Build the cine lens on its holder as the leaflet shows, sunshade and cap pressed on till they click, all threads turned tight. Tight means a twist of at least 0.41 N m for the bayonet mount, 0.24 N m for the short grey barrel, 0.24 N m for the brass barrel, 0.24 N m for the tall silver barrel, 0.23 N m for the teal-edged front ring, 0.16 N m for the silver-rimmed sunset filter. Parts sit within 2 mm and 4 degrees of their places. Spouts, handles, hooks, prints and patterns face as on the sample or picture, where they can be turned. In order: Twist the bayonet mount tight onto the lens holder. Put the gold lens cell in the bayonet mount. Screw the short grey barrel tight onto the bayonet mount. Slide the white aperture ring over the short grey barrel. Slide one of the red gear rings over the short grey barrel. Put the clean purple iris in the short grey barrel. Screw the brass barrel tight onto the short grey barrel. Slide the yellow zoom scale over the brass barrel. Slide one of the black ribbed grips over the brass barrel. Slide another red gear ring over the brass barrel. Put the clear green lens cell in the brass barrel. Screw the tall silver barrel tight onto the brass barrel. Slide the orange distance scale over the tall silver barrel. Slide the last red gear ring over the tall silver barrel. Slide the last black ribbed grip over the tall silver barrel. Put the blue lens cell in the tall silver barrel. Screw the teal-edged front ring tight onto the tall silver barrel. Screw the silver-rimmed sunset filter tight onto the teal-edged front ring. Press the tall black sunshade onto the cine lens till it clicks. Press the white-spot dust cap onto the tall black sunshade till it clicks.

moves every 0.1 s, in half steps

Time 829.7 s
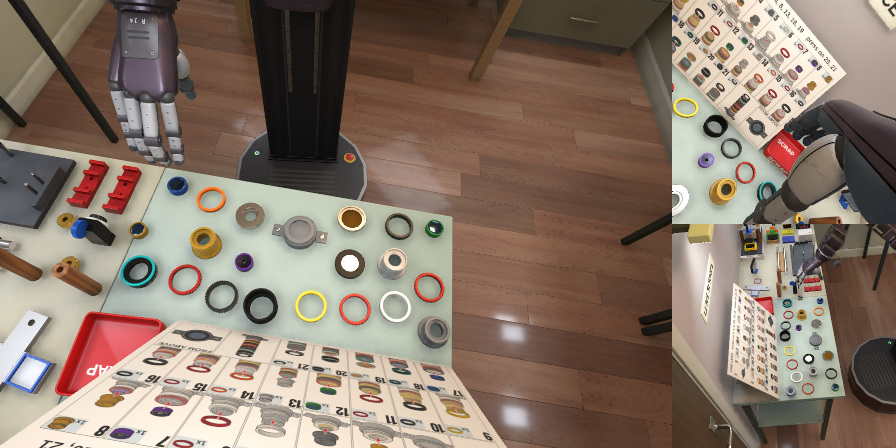C562 R464584325500600500499500400081t513490603i518589604m503590605r489590602l476588586e410538390

R502498502
B502503499
B506511496
B512523491
B519534487
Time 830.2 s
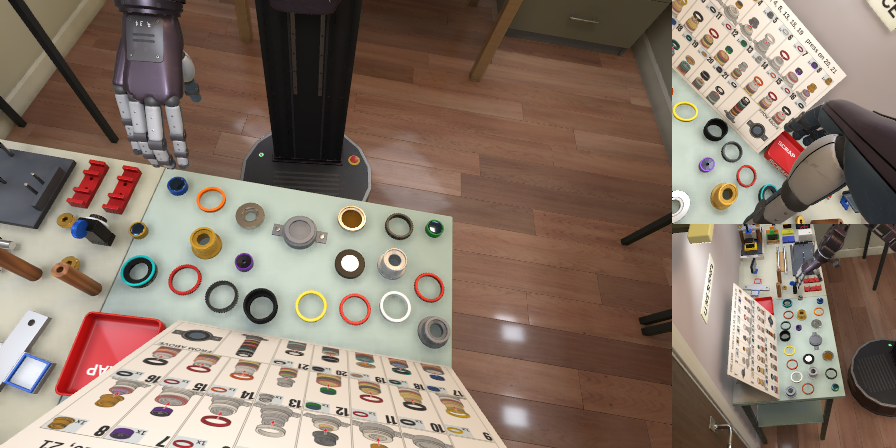C562 R467583323501600500497500400081t513490603i518589604m503590605r489590602l476588586e414537389

B525544483
R506502496 B529551481
B531555479
B532556478
B532556479
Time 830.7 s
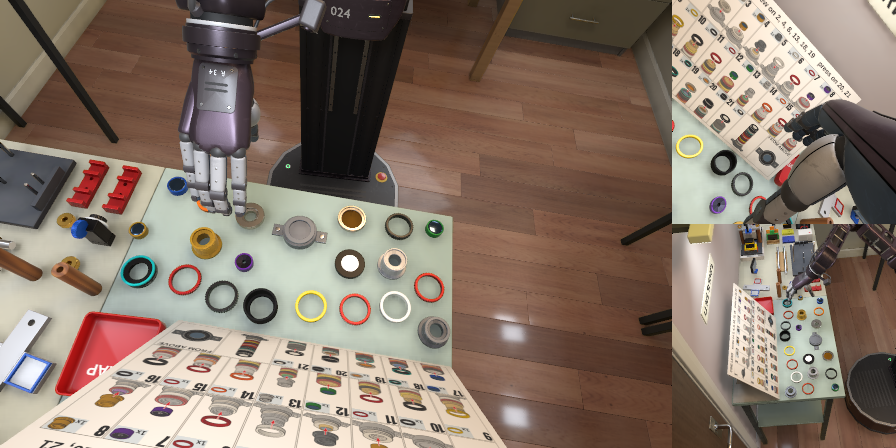C562 R485584308500600500490500401081t513490603i518589604m503590605r489590602l476588586e435537379

B531554479
B527548482
B523541484
B517531488
B511520492
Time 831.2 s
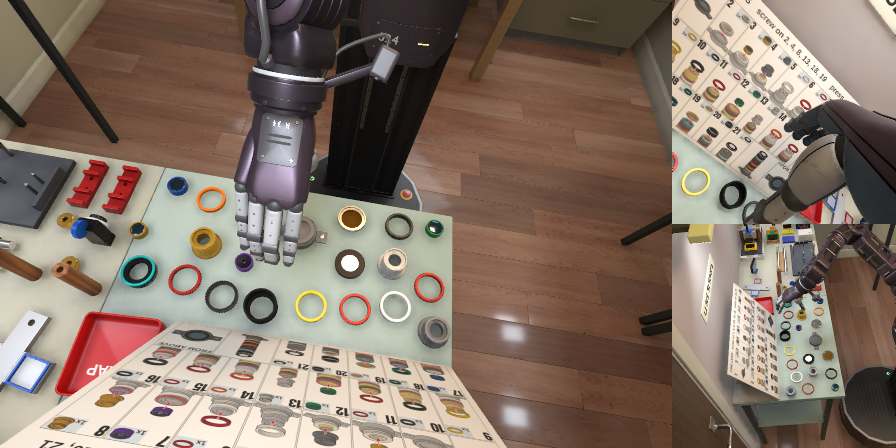C562 R498584295500600500484500401081t513490603i518589604m503590605r489590602l476588586e453538369

B505510497
hold
hold
hold
hold
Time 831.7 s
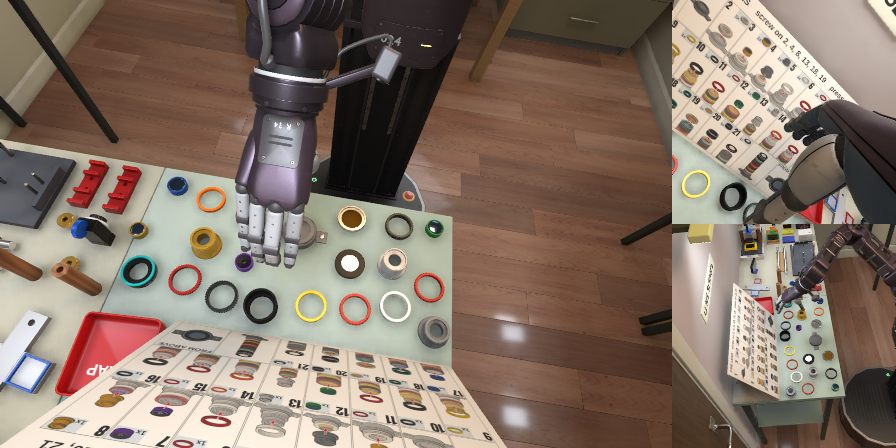C562 R498584295500600500483500401081t513490603i518589604m503590605r489590602l476588586e455538368

hold
hold
hold
R502498502
R502490502e500492500
R502474502e500474500
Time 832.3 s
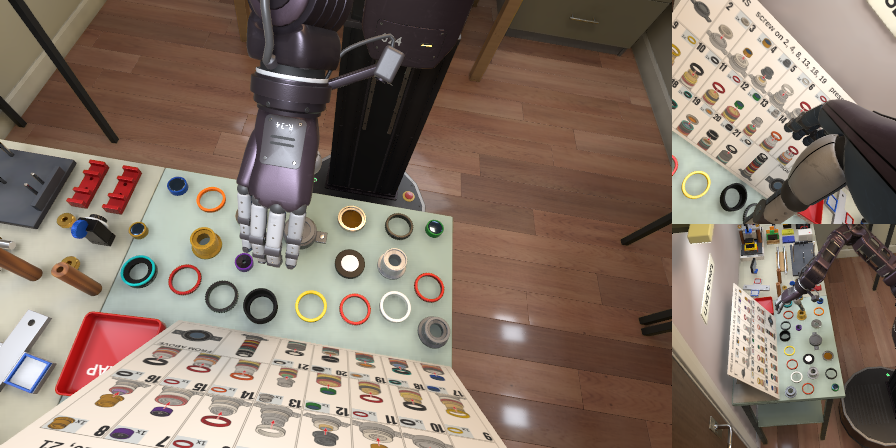C562 R498583295500600500484500401081t513490603i518589604m503590605r489590602l476588586e455537368

R502456502e500458500
R504446502e500450500
R504446502e500450500
R502456502e498456500
R502474502e498472500
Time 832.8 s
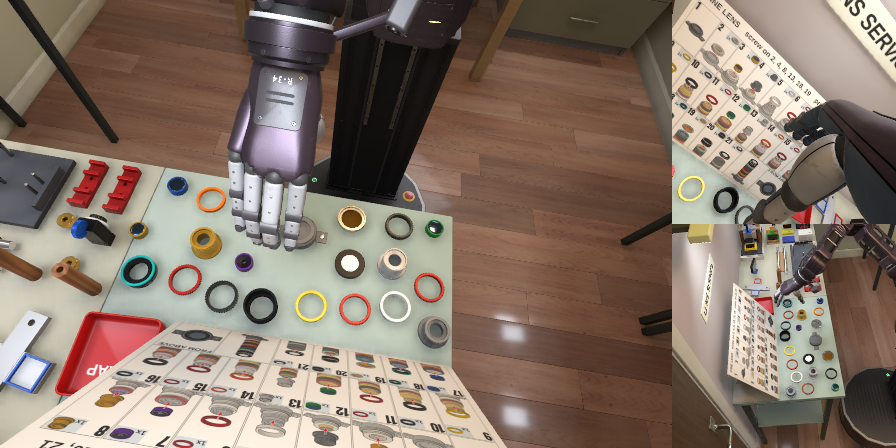C562 R499571295500600500484500401081t513490603i518589604m503590605r489590602l476588586e456526368

hold
R502500500
hold
hold
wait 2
Rr500497501
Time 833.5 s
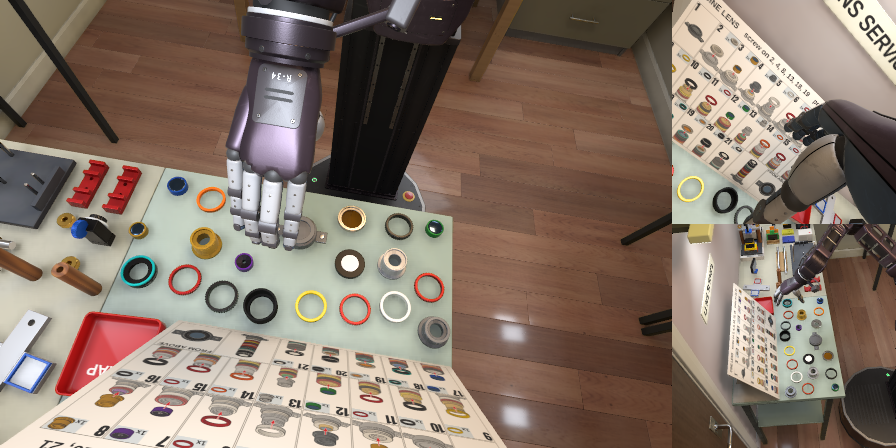C562 R499571295500600500484500401081t513490603i518589604m503590605r489590602l476588586e455525367

Ri501500500m501500500r500480500l501490505
Ri502500500r501451484l504464503
Rm502500500r502449462l506447484
Rr502468457l505458462
Rr501490472l502482463
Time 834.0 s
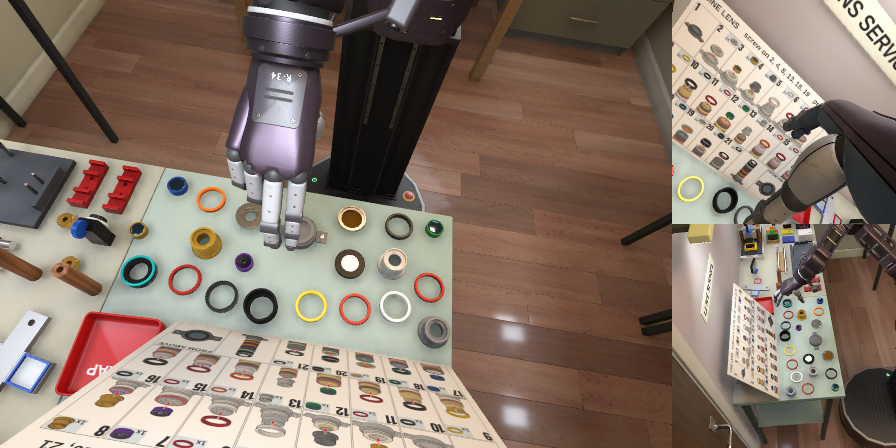C562 R499571295500600500484500401081t513490603i520589604m505590605r491533564l482532563e455525367

Rl500498479
Rr500500498l500501493
R501500506500498500500t500508501i500490501m500492500r500501496
R495504513500494500500t500512501i500487501m500488500
R487516526500488500500t500508501i500494500m500488500
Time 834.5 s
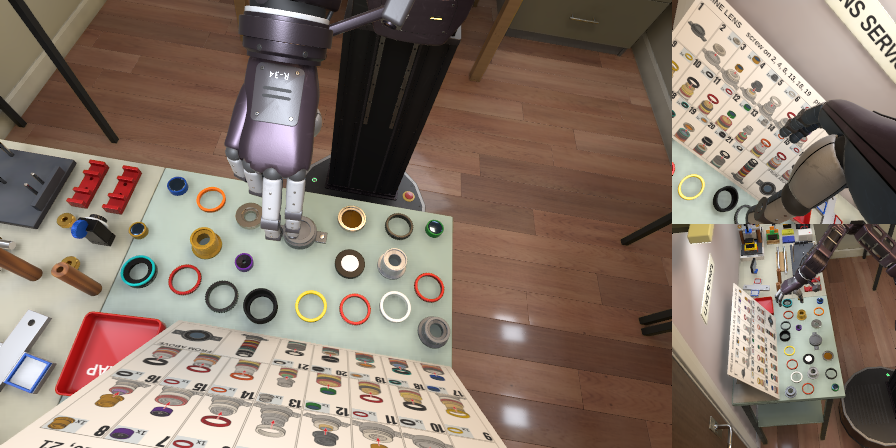C562 R498572296500600500486500401068t513498605i520578605m505580605r491534556l482533550e455525368

R474542541500482500500t500505500i500496500m500495500
R466570554500476500500t500506500i500497500m500498500
R460590561500472500500t500501500i500498500m500499500
R461600565500470500500t500501500e436564559
R461602565500468500500
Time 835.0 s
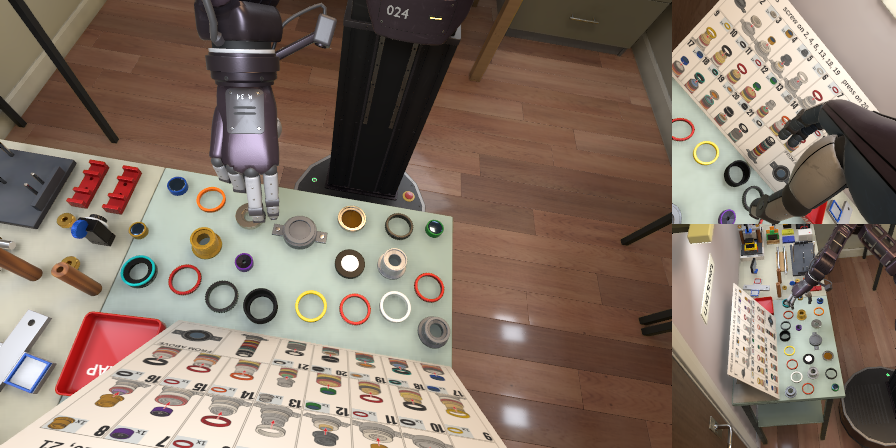C562 R489591309500600500507500400062t513502605i520576605m505577605r491534556l482533550e441537379

R463602564500468500500
R463606562500470500500
R462608560500470502500
R464608556500470502500e472576561
R466608554500470500500e480572558
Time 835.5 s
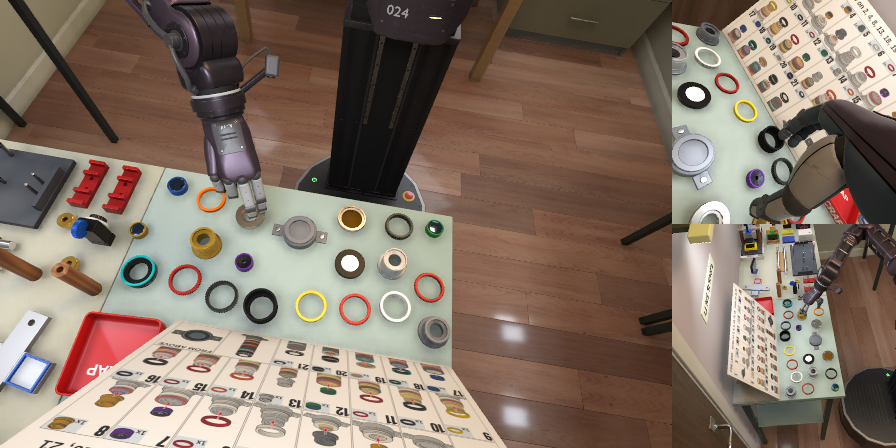C562 R479617323500600500533500406061t513502605i520576605m505576605r491534556l482533550e431555394

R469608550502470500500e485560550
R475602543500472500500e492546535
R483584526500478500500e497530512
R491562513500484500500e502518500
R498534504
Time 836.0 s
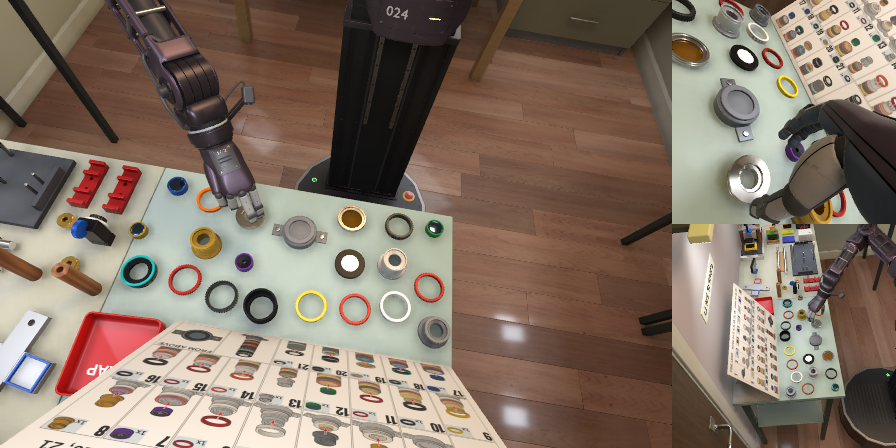C562 R474637331500600500550500413061t513502605i520576605m505576605r491534556l482533550e429565401

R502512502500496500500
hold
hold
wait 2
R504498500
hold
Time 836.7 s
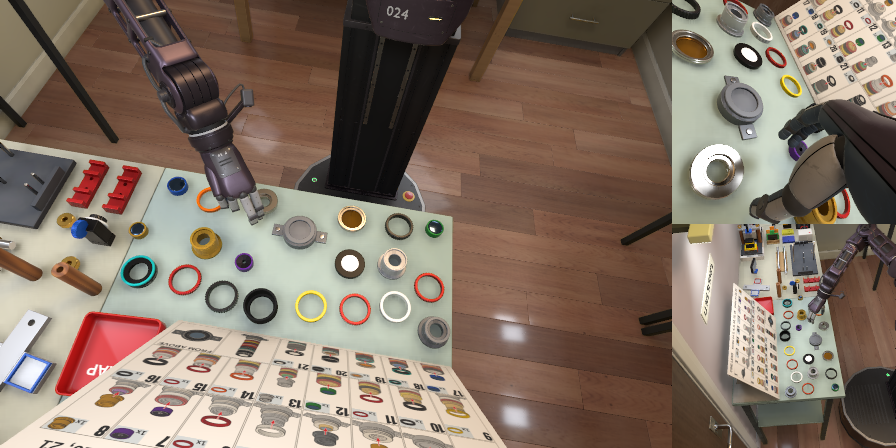C562 R474638331500600500551500414061t513502605i520576605m505576605r491534556l482533550e429565401

R504498500
hold
hold
R509500507500492500500
R514502517500484500500
R523518530500474502500e501510508
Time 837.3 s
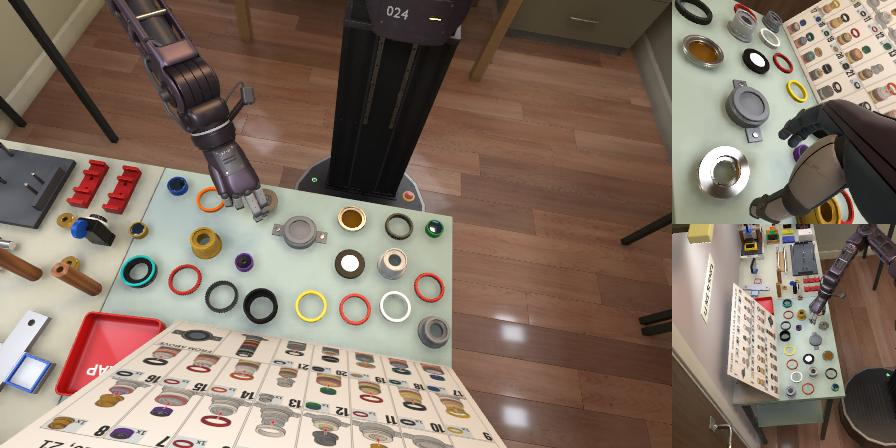C562 R476638333500600500556500417061t513502605i520576605m505576605r491534556l482533550e429565401

R528534537500468502500e500516504
R526542535500470500500
R519536524500476500500
R511522513500486500500
hold
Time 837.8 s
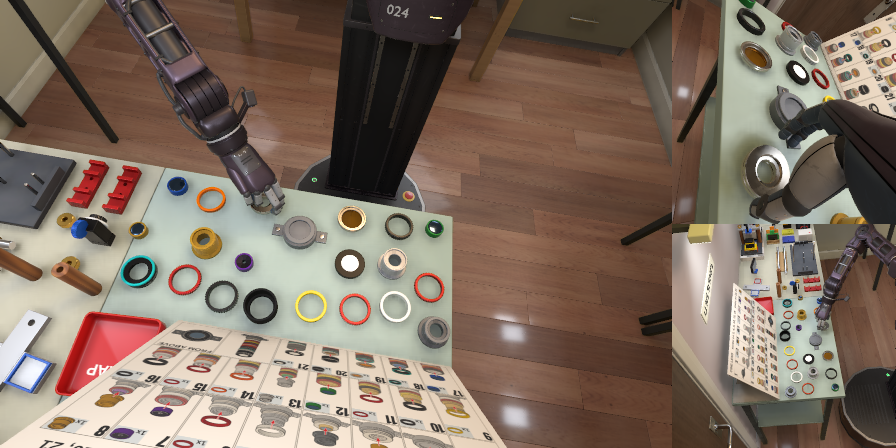C562 R480646339500600500571500430061t513502605i520576605m505576605r491534556l482533550e429568400

hold
hold
R502508500
R502518500
R502520500
R502516500
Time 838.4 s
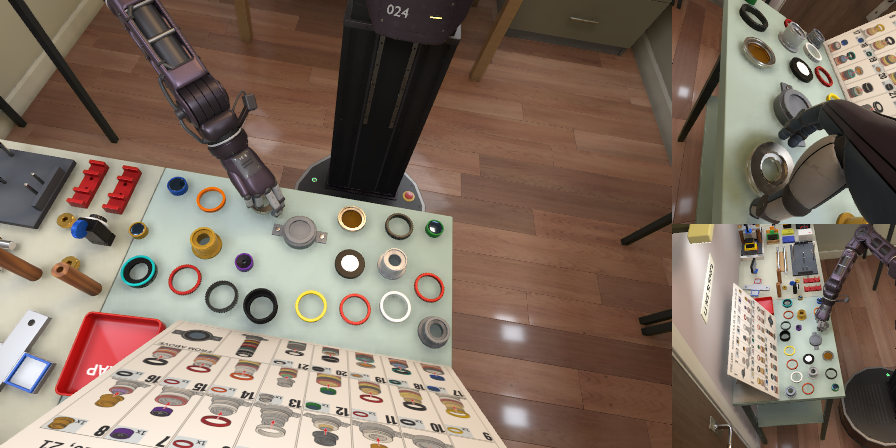C562 R480648339500600500571500430061t513502605i520576605m505576605r491534556l482533550e429569399

R502510500
R502504500
hold
hold
R502500500t500505500i500495500m500495500
R502502500
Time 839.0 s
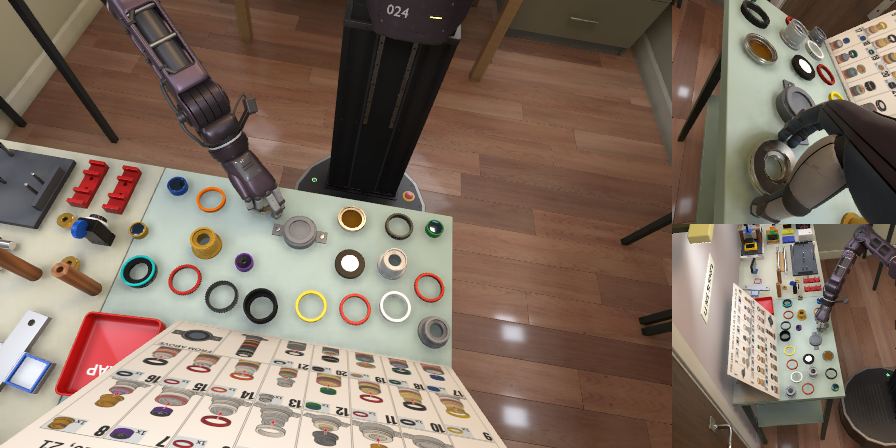C562 R480650338500600500571500430057t513505605i520574605m505574605r491534556l482533550e429570398

Ri500495500m500495500
Rt500504500i500495500m500495500
Rt500504500i500495500m500495500
Rt500504500i500495500m500495500
Ri500499500m500499500
Rt500511499i500496500m500496499r500500498l500500498
Rt501519498i499493499m500493498
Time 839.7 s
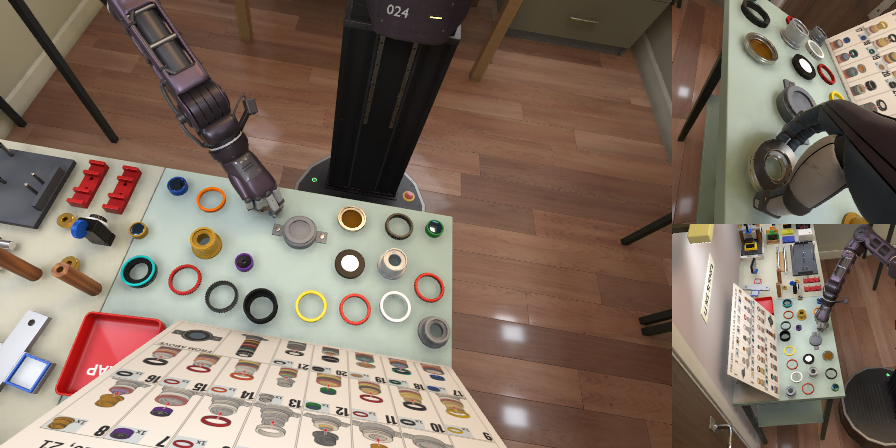C562 R480650338500600500571500430047t513509604i520569605m505569605r491534555l482533549e429570398

Rt501519498i499492499m500492498r500500497l501500498
Rt501519497i499489499m500490498l501501498
R502494502t501519497r500500498
R502488502r500500498l500500498
R508478495500492500500r500500498l500500498
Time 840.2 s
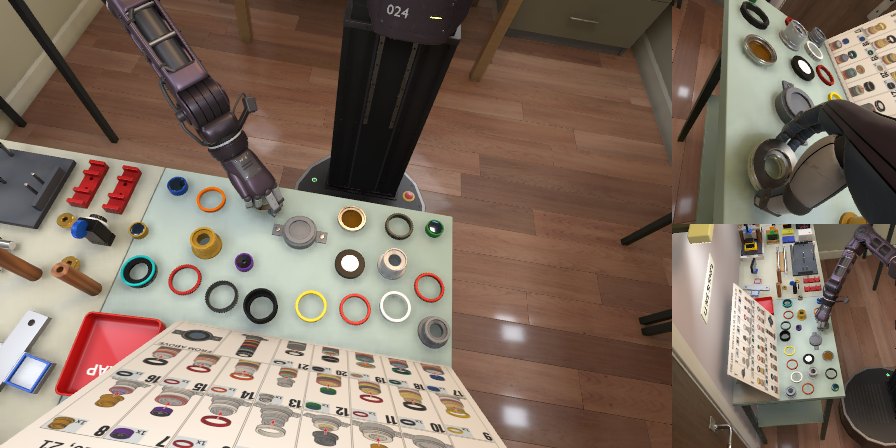C562 R480649339500600500572500430046t513510605i520568605m505568605r492534552l482534546e429569399

R517470488500480500500
R531464474500464500500r500500498l500500498
R548466459500450500500
R562474445500444500500r500501498l500501498
R570486440500444500500
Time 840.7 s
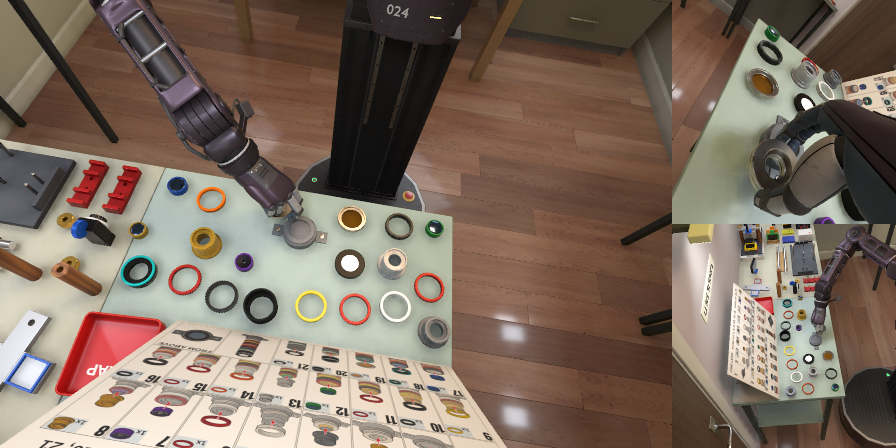C562 R490642330500600500591500459046t513509605i520568605m505568605r492534549l482534544e432567387

R565498447500454500500
R548508463500472500500
R530510479r500501499
R513506491
hold
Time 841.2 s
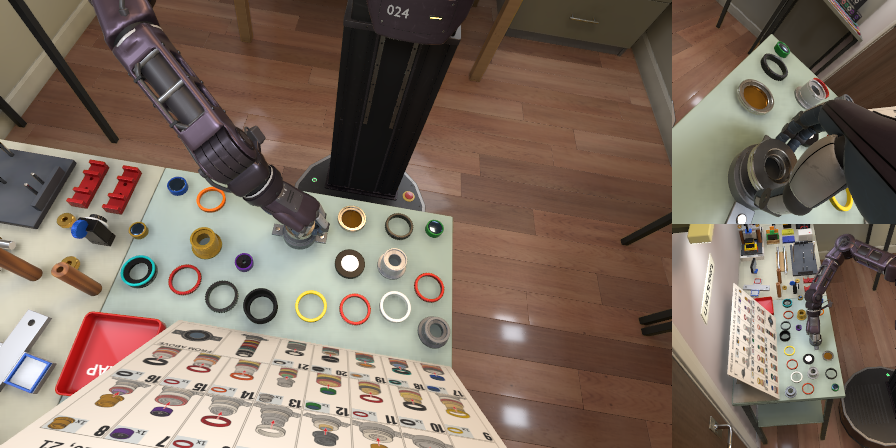C562 R498643323500600500597500475046t513510604i520568605m505568605r492535548l482535543e439570373

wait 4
R500500504
hold
hold
hold
R504502500
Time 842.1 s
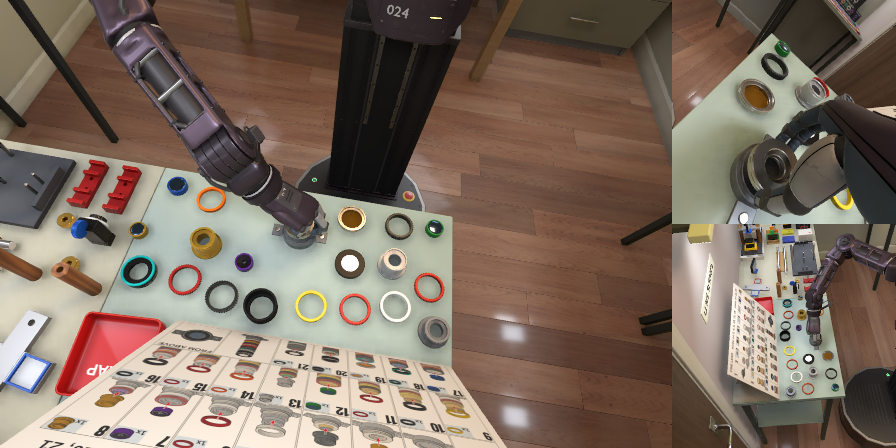C562 R498643323500600500597500475046t513510604i520568605m505568605r492535548l482535543e438570373

R504506498
R504508498
R502510500
R502510502
R502510502
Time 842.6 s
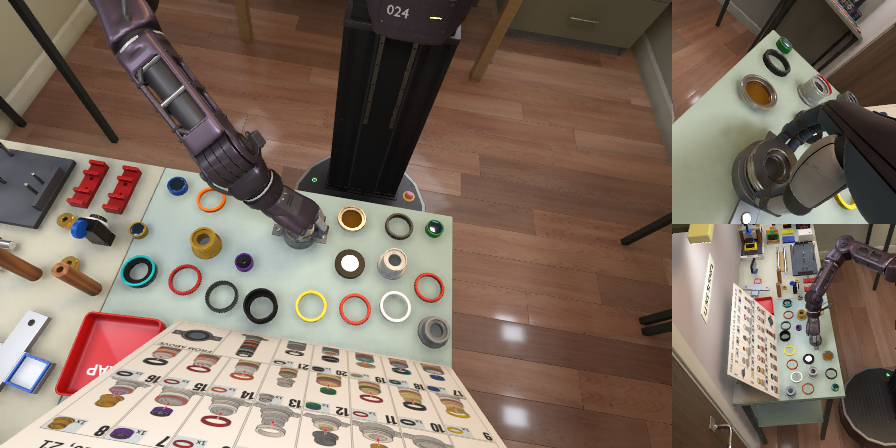C562 R498646323500600500597500475046t513509604i520568605m505568605r492535548l482535543e439571373

hold
hold
hold
R502502502500524500500t503531493i499485498m499486497r500501500e496488504
R502502500500550502500t505544485i498478495m499479494
R502502502500564500500t505545483i498477494m499479493
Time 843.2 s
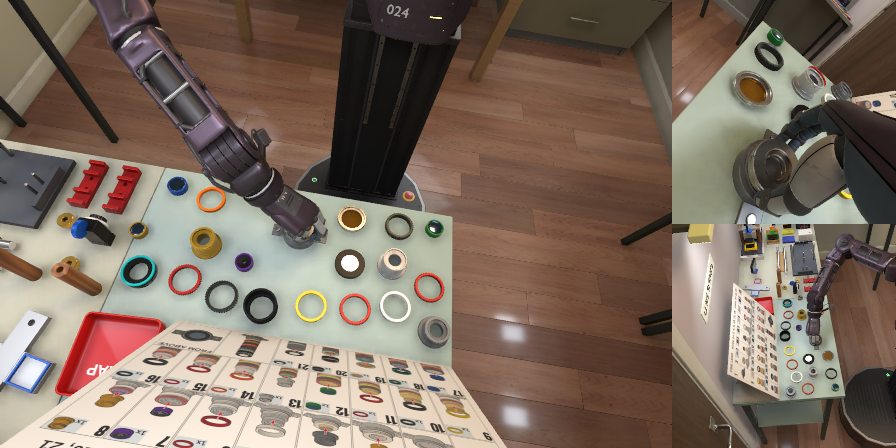C562 R498646323499600500592501461045t512509604i520567605m505567605r492536548l482535543e439569373

R502502502500564500500t505545483i498476494m500478493
R502502502500562498500r500500499
R502502502502568500500
R502502502500584500500
R500502500498600500500t510545483m498477492
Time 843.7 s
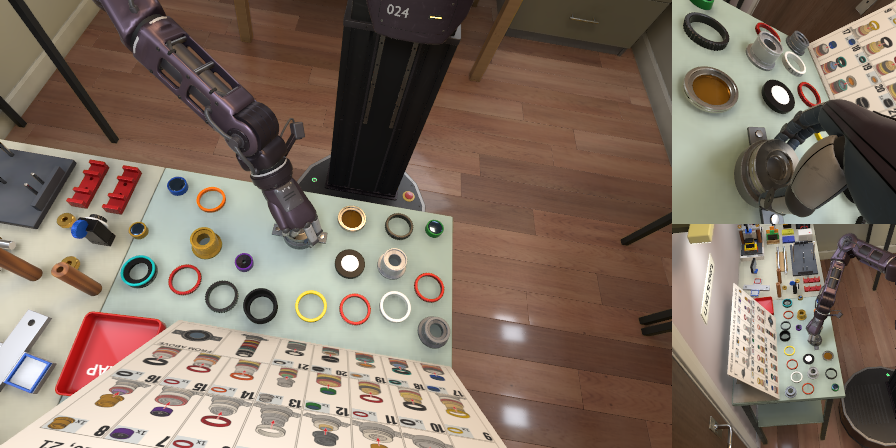C562 R498646323500600501558501418044t508511604i521567605m506568605r492536547l482535543e436573378

R500502500498610500500
R500502500498606500500e525554475
R500500500498588500500
R500500500498568500500
R502502502500556500500e527496453
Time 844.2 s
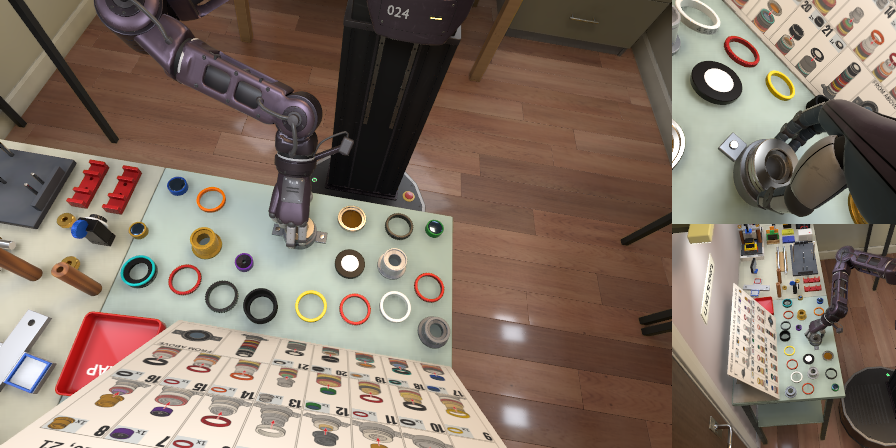C562 R498646323500600500485500401044t510510604i521567605m504568605r492536547l482535543e441585374

R506502501500552500500t511545482e541430413
R504502502502556500500e570380382
R498502502502562502500e591366379
R494500503500550504500
Rt514544483i496476494m500474492
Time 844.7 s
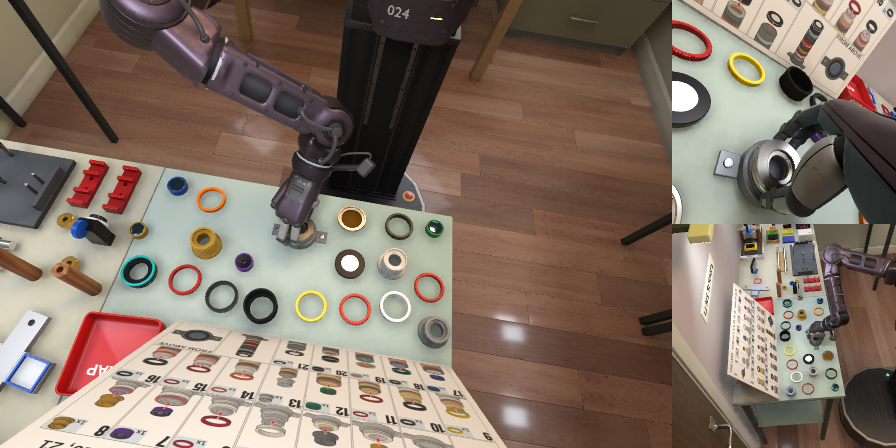C562 R498646322500600500445500417043t507511604i523566605m504569605r492536547l482535543e456564352

R496500502500510500500
Rt517544482i494476493m500475492
hold
Rt511529493i496485497m499485496
R500498502t501505500i499497500m500497500
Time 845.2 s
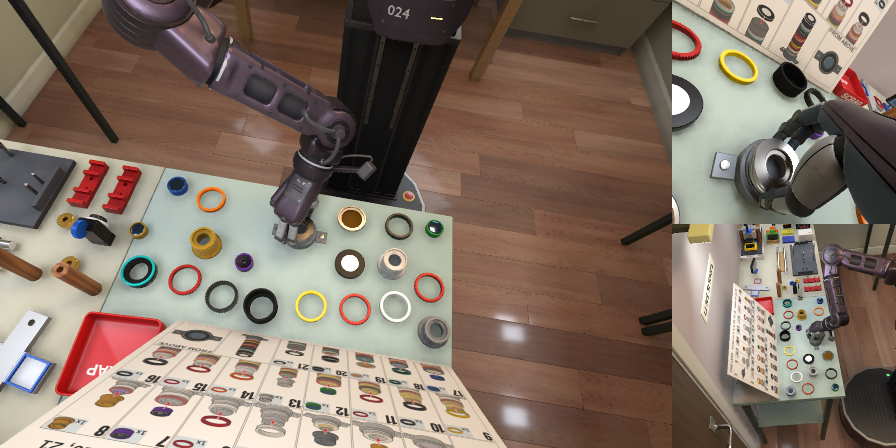C562 R498646323500600500442500418044t508510604i523566605m506568605r492536547l482535543e456564352

Rt500498500i500502500m500502500
R500494502t500497500i500504500m500504500
R502490502t502491499i499507500m500508500r500499501l500500501
R502482500t504488499i499512500m500511500r500498503l500499503e508474495
R504480500t504493500i497507500m499505500r500499505e506470495
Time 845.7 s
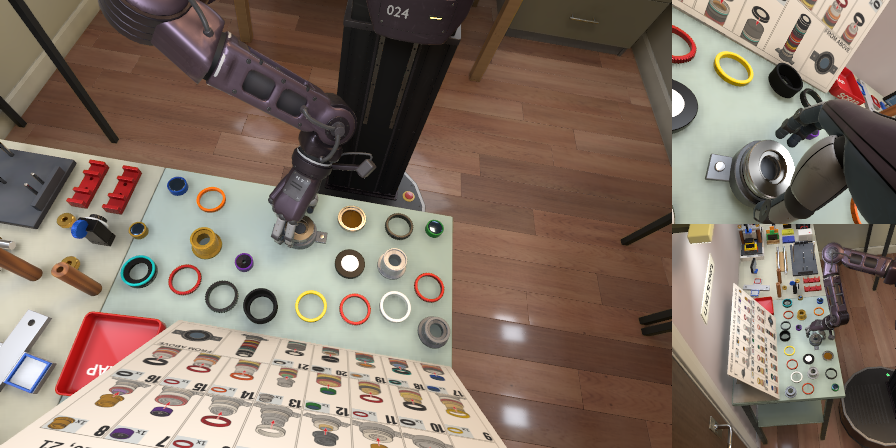C562 R497644323500600500441500419066t510499604i523577606m506578606r492534549l482534545e456562352

Rt503499501i497502500m499500500r500499503l501499504e504482498
R502494502t502503501r500500502l501499503
Rr500500502l500499503
Rt501502500l500499502
Rt500503500i500497500m500497500r500500503l500500502
R488488501500494500500t500512500i500489500m500488500
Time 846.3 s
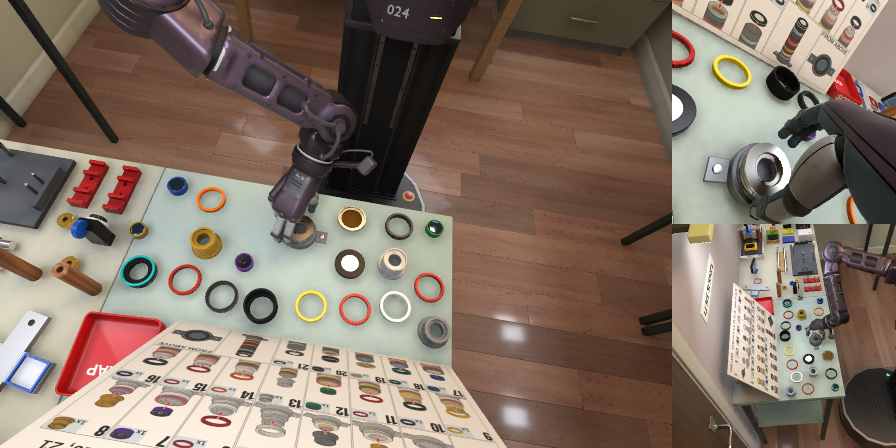C562 R497643323500600500441500419061t513502605i520576606m505576606r492534553l482532550e457560352

R468474499500484500500t500512500i500489500
R436470499500472500500t500504500i500499500m500499499
R405478500500460500500t501516498i499493499m500493498r500500499l500500499e402488617
R382488503500454500500t500501500i500498500m500498500r500500501l501500500e389522659
R371494502500450500500t501515497i499489498m500489498r500500499l500500499e402542676
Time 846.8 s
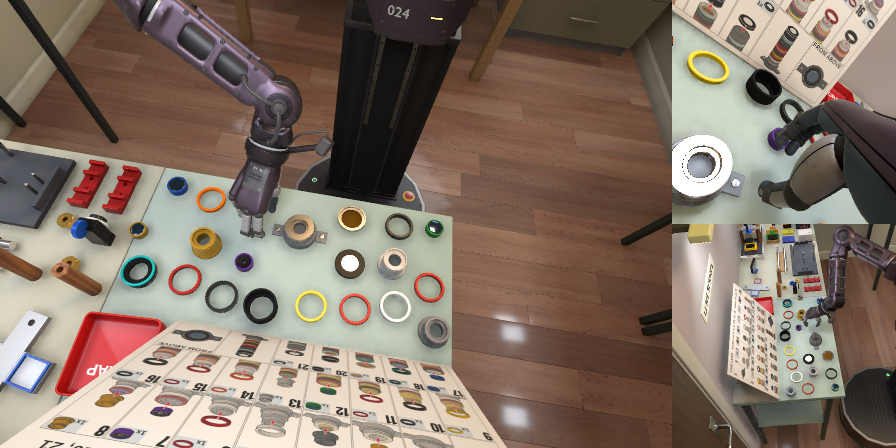C562 R480638322501600501463501407033t513518604i520564605m505564605r492534555l482533550e439557373

R367498500500448502500t500496500i501500500m500501500r500500501l500500501e431544662
R367500498500448502500i500501500e457534638
R375500499498452502500m500505501e477522601
R389498500498456500500m500502501
R399500499498460500500l500500499
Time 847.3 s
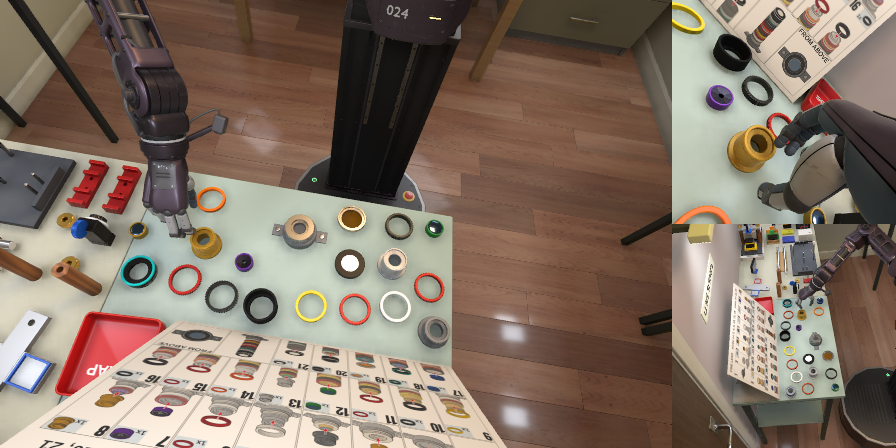C562 R449638323500600501502501400037t513515604i520564605m505565605r492534555l482533551e429564402

R407510496498462500500
R411520498500464502500
R423528498500466502500
R439534499500470502500
R460534498498476500500e506536477
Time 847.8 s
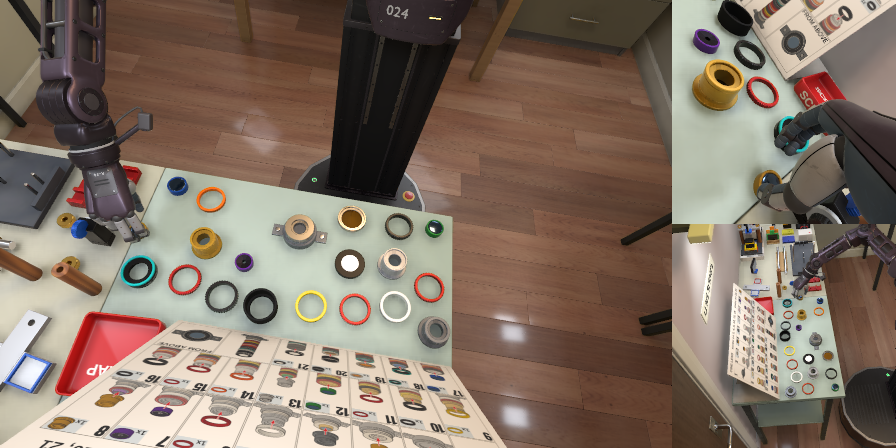C562 R428643322500600501530501405037t513515604i520564605m505565605r492534555l482533550e429567400

R482522500
hold
hold
hold
hold
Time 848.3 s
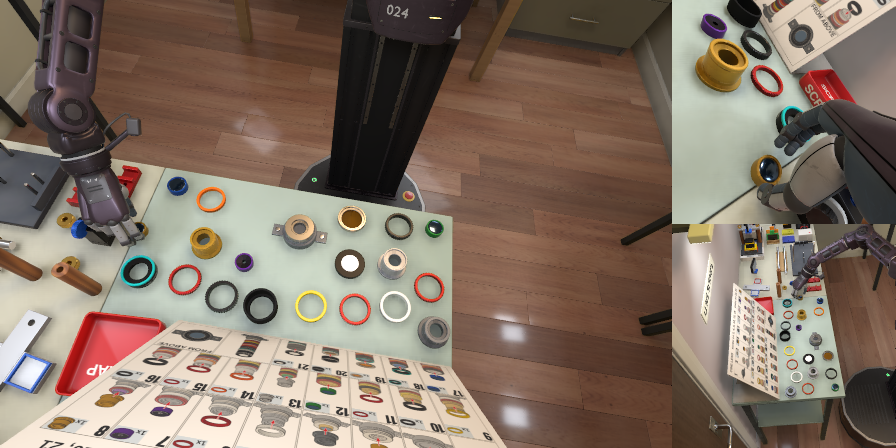C562 R426646322500600500535500406037t513515604i520564605m505565605r492534555l482533550e429570399

R502510500
R502520500
R502518502
hold
hold
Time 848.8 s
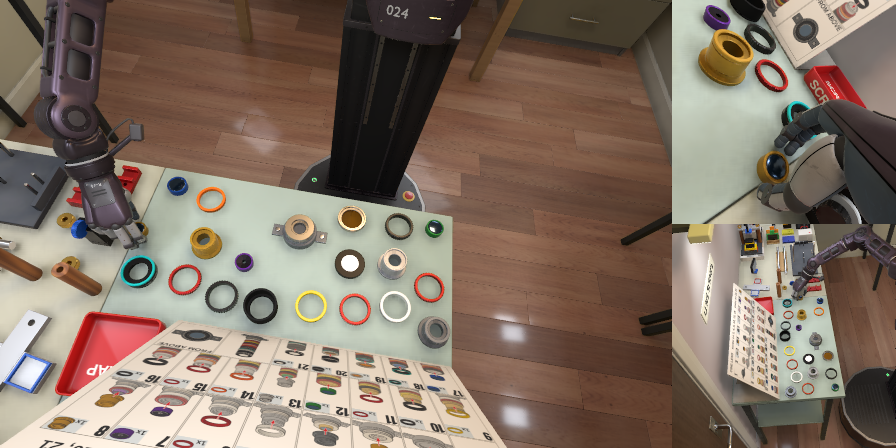C562 R426649322500600500535500406037t513515604i520564605m505565605r492534555l482533550e430571398

R502498500
hold
hold
R502500502t500505500i500496500m500495500
hold
R502500500i500496500m500495500
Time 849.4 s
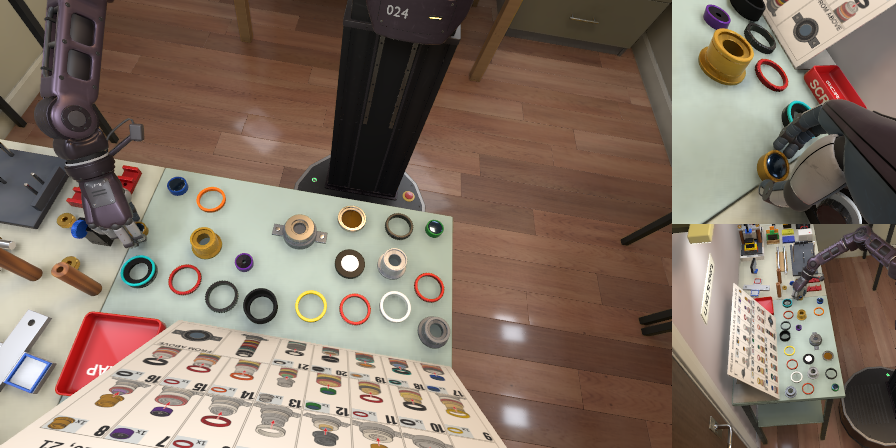C562 R426649322500600500535500406030t513518604i520561605m505561605r492534555l482533550e430571398

Rt500503500i500496500m500495500
Rt500503500i500496500m500495500
Ri500496500m500495500
Rt500498500i500498500m500500499
Rt500505499m500497499
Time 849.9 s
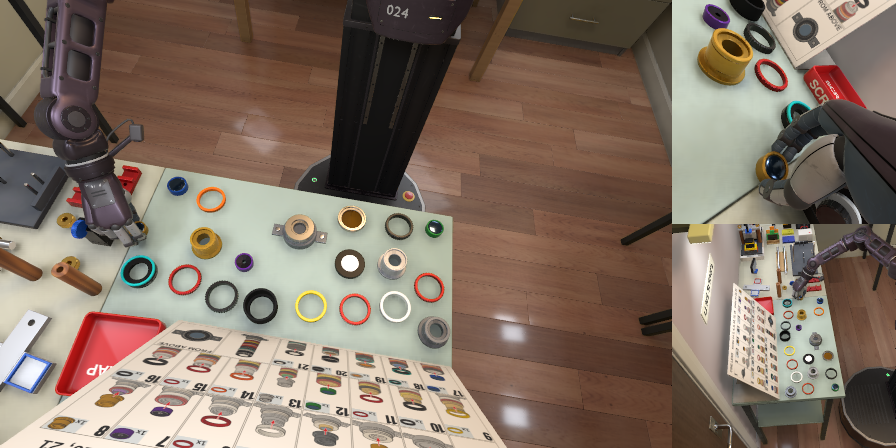C562 R426649322500600500535500406026t513518604i520557605m505557605r492534555l482533550e430571397

Rt501512498i500497499m500495498r500500497l501500498
Rt501517496i499495498m500493497
Rt501515496i499494498
R502494502i499492498m500492497r500500498l501500498
R502486502r500500498
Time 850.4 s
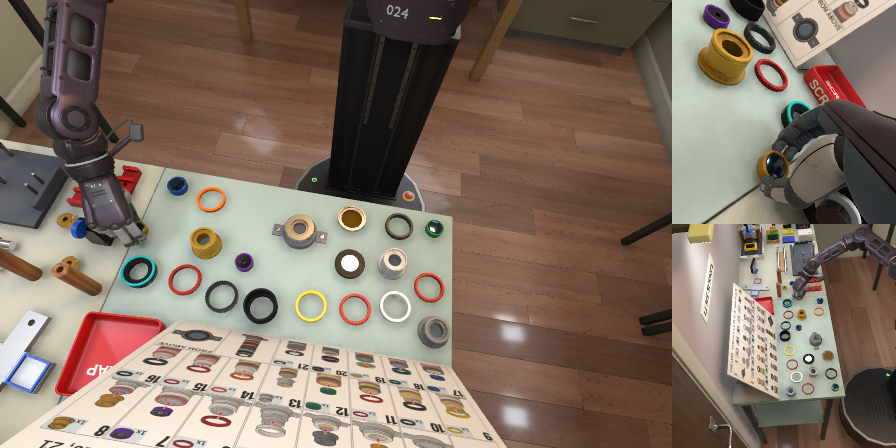C562 R426649322500600500535500406023t513521604i520557605m506557605r492534552l483533547e430571398

R510476501r500500498l500500498
R522464502500498500500m499492498r500500498l500500498
R544456501
R573450502500496500500i499493499r499500498l500501498
R597456502
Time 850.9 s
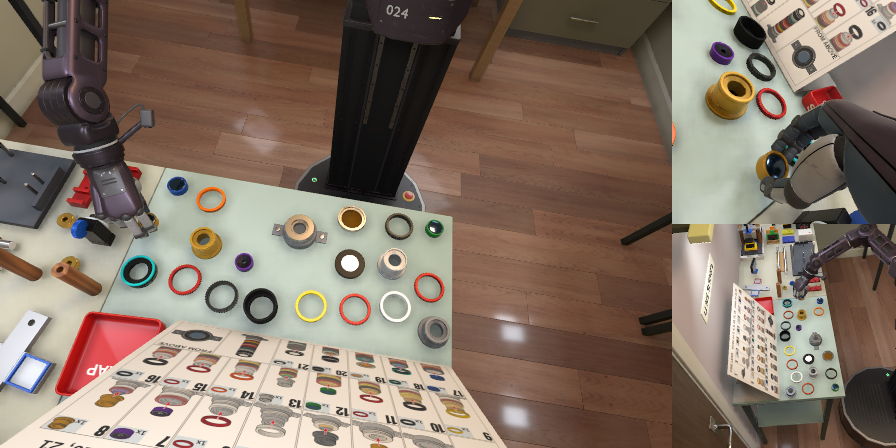C562 R433641322500600500536500407023t513521604i520557605m505556605r492534550l483533545e429567402

R611470502500496500500
R617484501500496500500i499493498r500501499l500501499
R621494503500496500500
R621498501500496500500
R621500503500496498500
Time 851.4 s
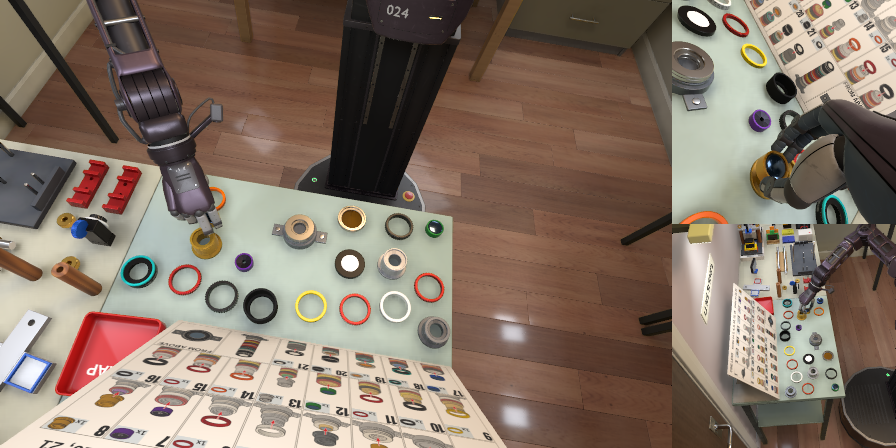C562 R460637322499600500539500408023t513521604i520556605m505556605r492535548l482535543e429566400

R623500503500496498500r500501499
R621500503
R617500501500496500500
R609502500e521510433
R591506500500496498500
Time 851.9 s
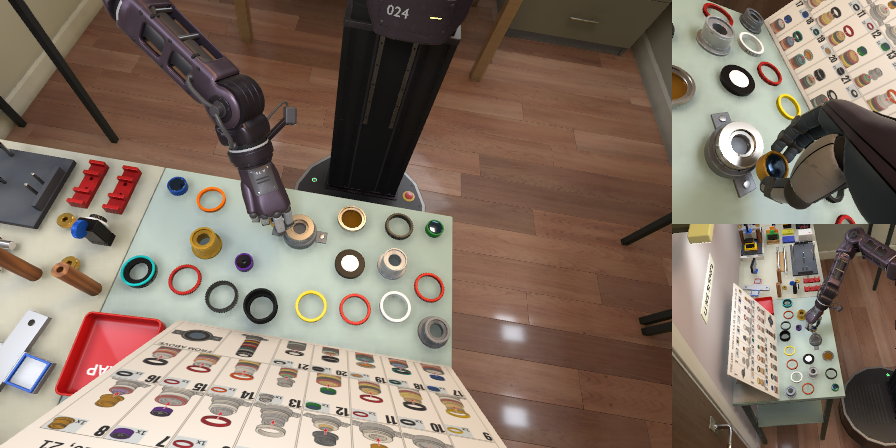C562 R491638323500600500542500409023t513521604i520556605m505556605r492536547l482535543e433569386

R566516501
R540518502
R518512502
hold
hold
R502502500
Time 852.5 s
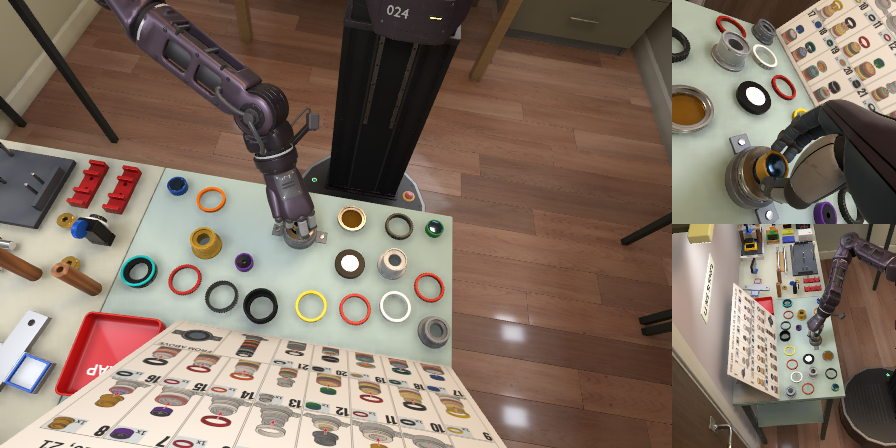C562 R498640323500600500543500410023t513521604i520556605m505556605r492536547l482535543e436571379

R502504498
R502508498
R502508500
R502508502
R502508502
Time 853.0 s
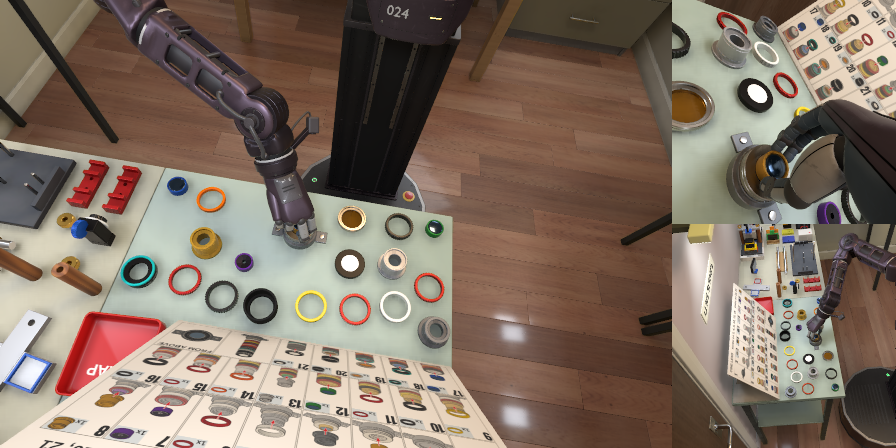C562 R498642323501600500543500410023t513521604i520556605m505556605r492536547l482535543e436572379

R502506502500500502500
hold
hold
hold
R502498500t500507499i499496499m500496499
R502496500t500499500i500499500m500499500
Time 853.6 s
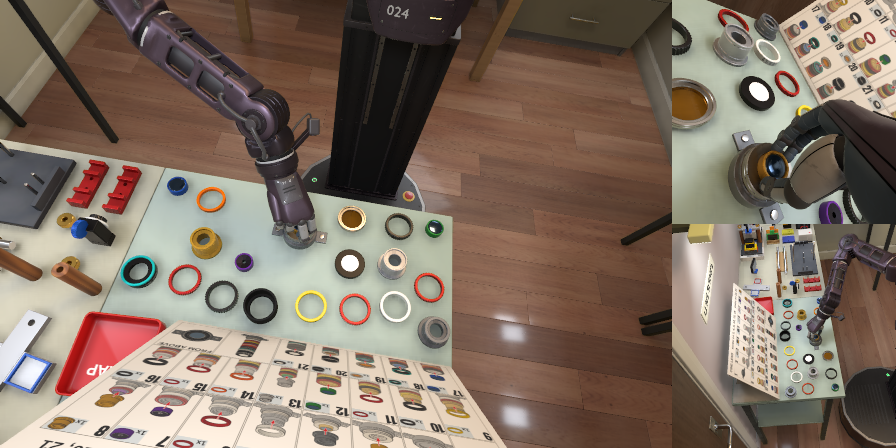C562 R498643323500600500543500410023t513520604i520557605m505556605r492536547l482535543e436573378

R502494500t500498500i500502500m500502500
R502492502t500497500i500505500m500504500
R502486502t500491500i500512500m500513500r500500501l500500501
R504478500t500488500i500513500m500514500r500499503l501498502
R517476488500498500500t500492500i500509500m500510500l500499504
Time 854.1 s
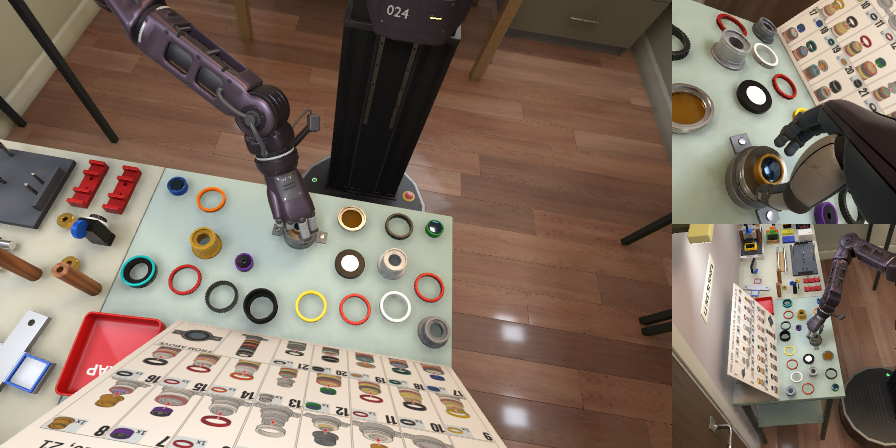C562 R498640323500600500543500410043t513511604i520567606m505568606r492535548l482534544e436572379

R535480474m500504499r500499505l500499503
R563488453500494500500r500499504
R585494434500492500500r500499504l500500501e559500409
R600500425500492500500r500500502l500500501e576504399
R608500420498492500500r500500502l500500501e588502400
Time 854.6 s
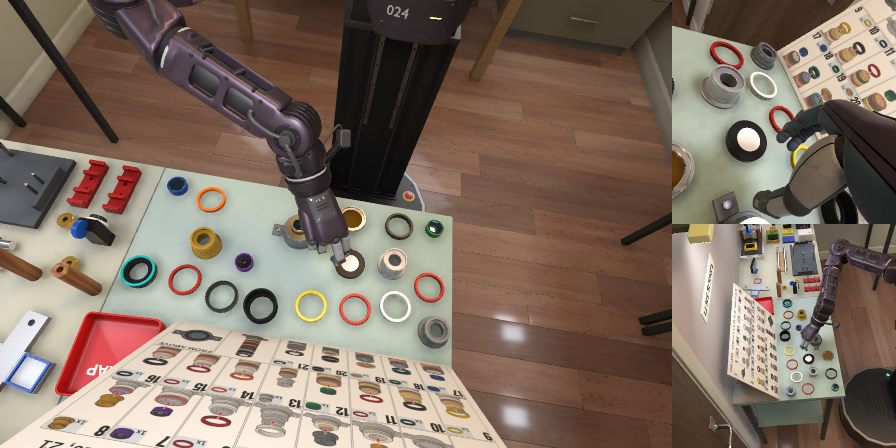C562 R513638311500600501548501412051t513508604i520571605m505571605r492533554l482533547e446571362

R610498420498492500500l500500501
R610496420498490500500l501500502
R608498420500490500500
R608500420500492500500
R604504422498492500500e613504447
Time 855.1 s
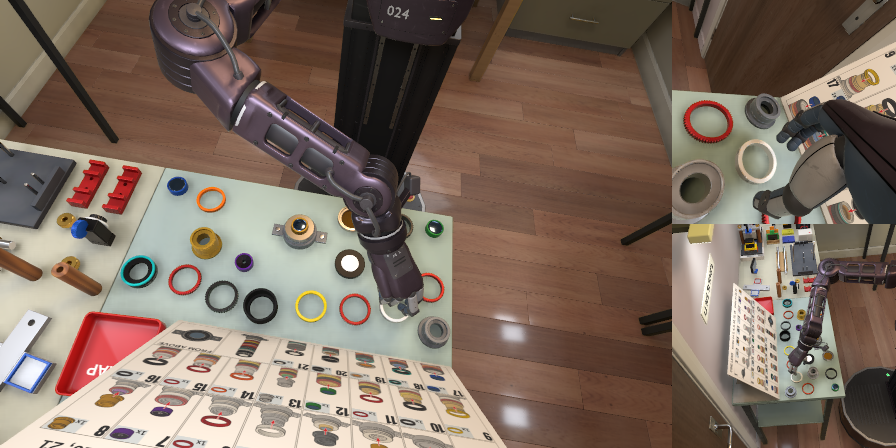C562 R539638291500600501554501416051t513508604i520571605m505571605r492534556l482533549e471572343

R597512429498492500500
R576522443498492498500
R552530462
R524524481
R509512493
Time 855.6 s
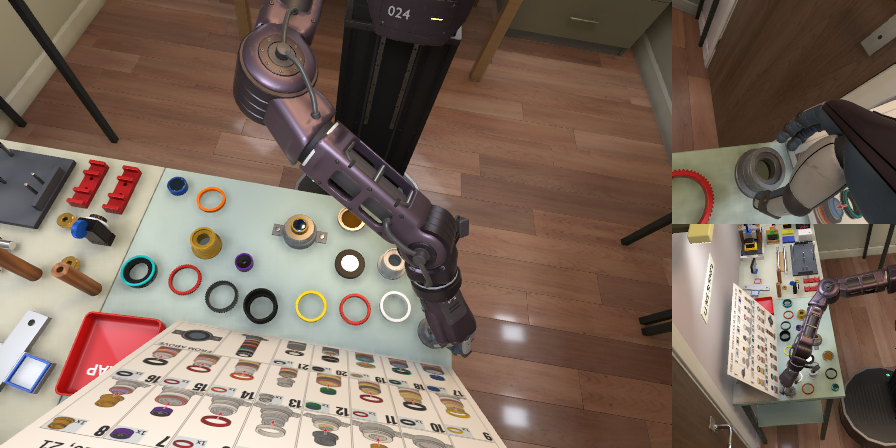C562 R555643279500600501558501419051t513508604i520571605m505571605r492534556l482533550e491576337

R502502500498500500500
hold
hold
R500510500
R502522500
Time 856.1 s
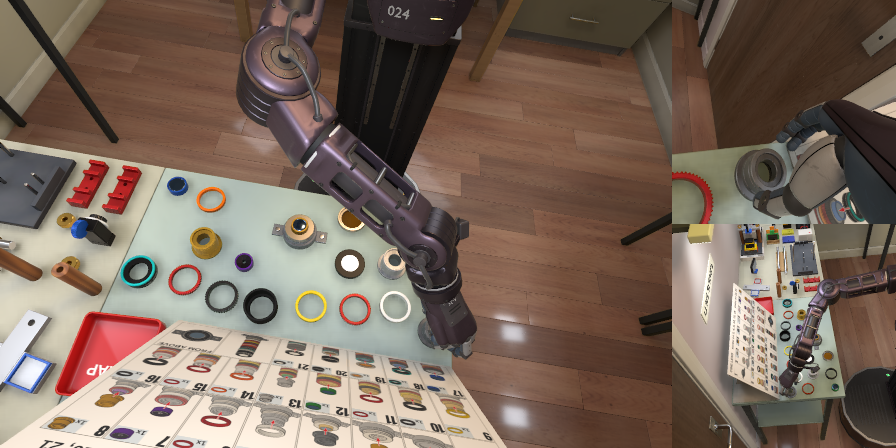C562 R555643278500600500558500419051t513508604i520571605m505571605r492534556l482533550e492577337

R502526500
R502520502
R502510502
R502504502
hold
